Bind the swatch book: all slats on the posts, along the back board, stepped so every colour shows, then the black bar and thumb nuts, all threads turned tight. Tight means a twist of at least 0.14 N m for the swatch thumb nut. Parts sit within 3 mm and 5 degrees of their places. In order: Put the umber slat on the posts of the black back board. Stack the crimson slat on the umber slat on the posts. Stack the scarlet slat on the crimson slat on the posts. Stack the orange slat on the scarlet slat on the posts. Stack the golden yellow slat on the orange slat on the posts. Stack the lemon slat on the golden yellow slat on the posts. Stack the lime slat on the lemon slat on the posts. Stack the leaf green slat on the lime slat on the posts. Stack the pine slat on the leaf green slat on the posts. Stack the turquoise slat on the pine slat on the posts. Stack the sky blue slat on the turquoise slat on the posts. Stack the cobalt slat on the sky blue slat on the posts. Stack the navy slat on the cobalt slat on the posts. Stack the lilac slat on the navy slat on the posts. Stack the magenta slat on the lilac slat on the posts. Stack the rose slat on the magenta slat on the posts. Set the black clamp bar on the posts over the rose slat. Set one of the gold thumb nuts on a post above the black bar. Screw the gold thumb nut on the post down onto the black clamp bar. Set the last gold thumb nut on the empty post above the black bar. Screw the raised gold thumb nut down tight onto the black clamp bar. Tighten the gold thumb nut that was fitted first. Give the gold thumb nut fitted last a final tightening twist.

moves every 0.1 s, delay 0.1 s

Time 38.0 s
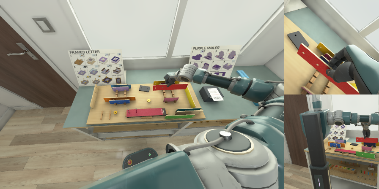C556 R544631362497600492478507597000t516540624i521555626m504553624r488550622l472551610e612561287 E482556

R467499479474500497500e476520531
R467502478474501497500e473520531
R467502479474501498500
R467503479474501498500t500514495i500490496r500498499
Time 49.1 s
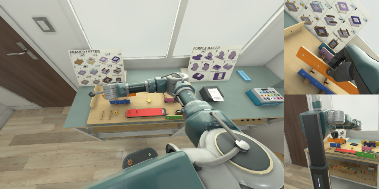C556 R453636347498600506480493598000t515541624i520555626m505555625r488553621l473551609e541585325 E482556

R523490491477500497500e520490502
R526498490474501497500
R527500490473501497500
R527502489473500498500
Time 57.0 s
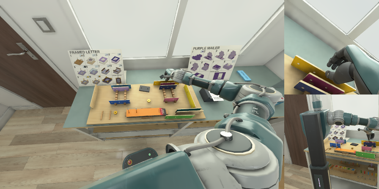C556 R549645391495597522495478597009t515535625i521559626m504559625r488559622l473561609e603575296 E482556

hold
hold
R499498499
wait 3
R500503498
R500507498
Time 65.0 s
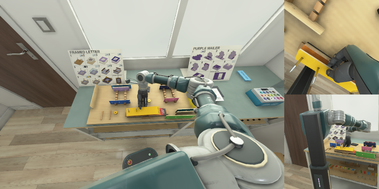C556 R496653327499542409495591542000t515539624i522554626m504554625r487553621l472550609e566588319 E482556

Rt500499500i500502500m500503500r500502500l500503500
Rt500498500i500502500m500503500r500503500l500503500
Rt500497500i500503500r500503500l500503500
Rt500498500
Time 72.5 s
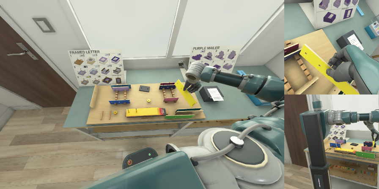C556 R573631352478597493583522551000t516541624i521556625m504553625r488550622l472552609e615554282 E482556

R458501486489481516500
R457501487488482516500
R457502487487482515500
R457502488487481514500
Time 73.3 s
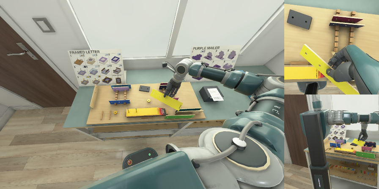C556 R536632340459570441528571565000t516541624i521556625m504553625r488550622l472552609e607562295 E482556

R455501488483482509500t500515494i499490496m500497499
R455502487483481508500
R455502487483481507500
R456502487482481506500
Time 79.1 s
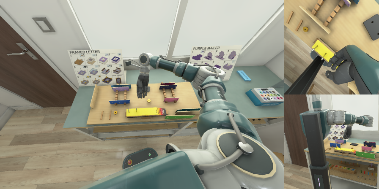C556 R496624334498539408479590538008t515535624i521559625m504558625r488559622l472561609e570575322 E482556

hold
hold
B501502500
R500499499 B503511500
B506523500
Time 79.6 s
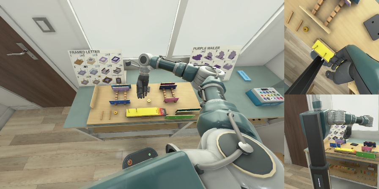C556 R496625333498539408479590538008t515535624i521559625m504558625r488559622l472561609e570575322 E482556

B510536500
B513547501
B515555501
B516560500
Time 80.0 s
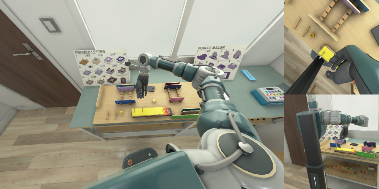C556 R495625333498539408479590538008t515535624i521559625m504558625r488559622l472561609e568575322 E482556

B517563500
B517563500
B516560500
B515554500
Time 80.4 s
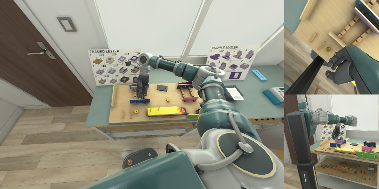C556 R496625334498539408479590538008t515535624i521559625m504558625r488559622l472561609e570575322 E482556

B513547500
B510538500
B507527500
B504515500
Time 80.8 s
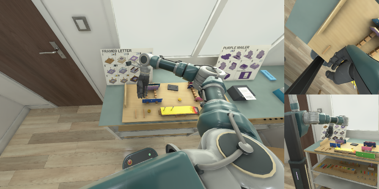C556 R497625334498539408479590538008t515535624i521559625m504558625r488559622l472561609e571575322 E482556

hold
hold
hold
hold
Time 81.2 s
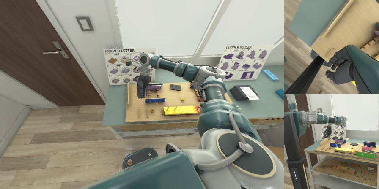C556 R496625333498539408479590538008t515535624i521559625m504558625r488559622l472561609e571575322 E482556

hold
hold
hold
hold
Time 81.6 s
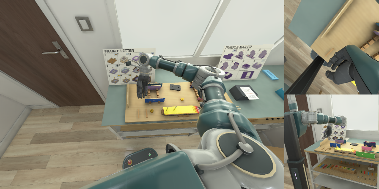C556 R496625334498539408479590538008t515535624i521559625m504558625r488559622l472561609e570575322 E482556

hold
R498500501503504499500t500497500i500502500m500503500r500503500l500502500
R495501503507509498500
R493501506512514498500i500502500
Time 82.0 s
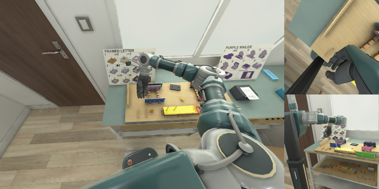C556 R495625334497540408480590540010t515534624i521559625m504559625r488560622l472562609e570575322 E482556

R492502508515518497500
R491503509517520496500
R490503508517521495500
R489503508516521494500
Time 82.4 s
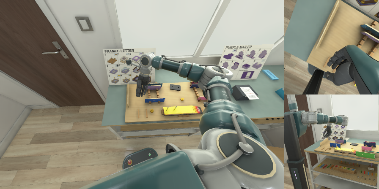C556 R492627338478558422496580560014t515532624i521561625m504561625r488562622l472563609e576573320 E482556

R488503509516521492500
R488503508515521491500
R488503508515520491500
R488503508514520490500
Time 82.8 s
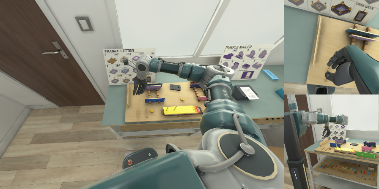C556 R486629343464577446525563573014t515532624i521561625m504561625r488562622l472563609e575572321 E482556

R487503507513521488500
R487503507512521487500e466497514
R486503507512520486500e462499513
R486503507511520486500e457502511
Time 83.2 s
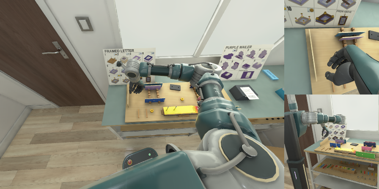C556 R481631348466590473556542571014t515532624i521561625m504561625r488562622l472563609e564572326 E482556

R486504507509520485500e454503509
R486504509508521485500
R485504509508520484500e448498505
R486506508507519484500e446491503
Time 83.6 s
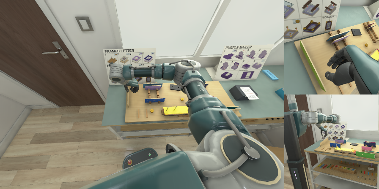C556 R476633353481598494582519555014t515532624i521561625m504561625r488562622l472563609e545573329 E482556

R486509509506519485500e446490499
R488517508505516488500e452500494
R491523506504513490500e458510490
R494522503502509493500
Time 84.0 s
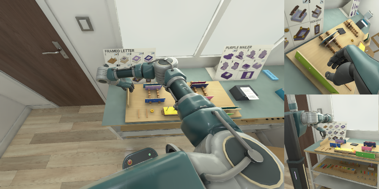C556 R472638357503600505595496531014t515532624i521561625m504561625r488562622l472563609e523571329 E482556

R496516502501505496500
R498508500501502498500
hold
R500500499500500500500
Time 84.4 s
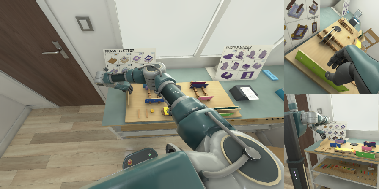C556 R471645359511599506597488522014t515532624i521561625m504561625r488562622l472563609e514575325 E482556

hold
hold
R500501500
R501504501
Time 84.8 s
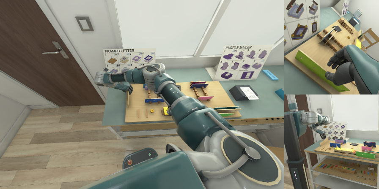C556 R471645359511599506597488522014t515532624i521561625m504561625r488562622l472563609e514575325 E482556

R502507502
R501509501501499501500
R500511500
R500512499
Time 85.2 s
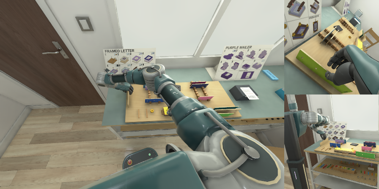C556 R471648360510599506597488522014t515532624i521561625m504561625r488562622l472563609e514576325 E482556

R500510499
R500507499
R499503499
hold
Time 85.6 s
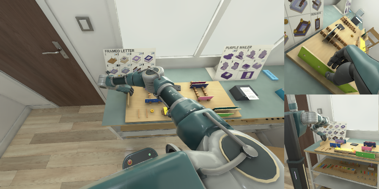C556 R471653360510599507597488523014t515532624i521561625m504561625r488562622l472563609e513579324 E482556

hold
Rt500504500i500497500m500497500r500497500l500498500
Rt500506500i500495500m500495500r500495500l500496500
Ri500495500m500494500r500494500l500496500
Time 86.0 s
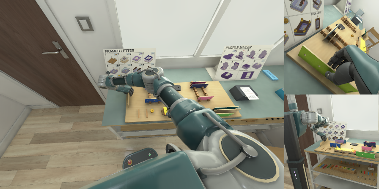C556 R471653360510599507597489523010t515534625i521560626m504560626r488560622l472562609e513579324 E482556

Rt500505500i500494500m500494500r500494500l500495500
Rt500505500i500494500m500494500r500494500l500495500
Rt500502499i500498499m500499499r500494500l500494500
Rt501507497i500496498m500499499l501495500
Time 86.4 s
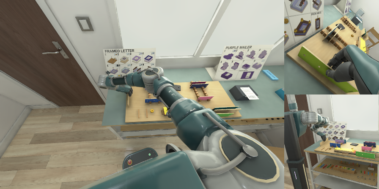C556 R471653360510599507597489523001t515538625i521555626m504553626r488553622l472556609e513579324 E482556

Rt501514495i499494497m501498498
Rt502516494i499492497m501497498r500497499
Rl500499500
Ri500490496m500496498r501497498l500499500
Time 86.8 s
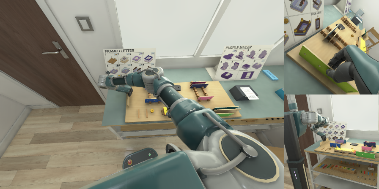C556 R471653360510599507597489523000t515540624i521555626m504553625r487550622l473552609e513579324 E482556

Rr501497499
Rt500515495
R500499499m500497499r500498499
R500494499
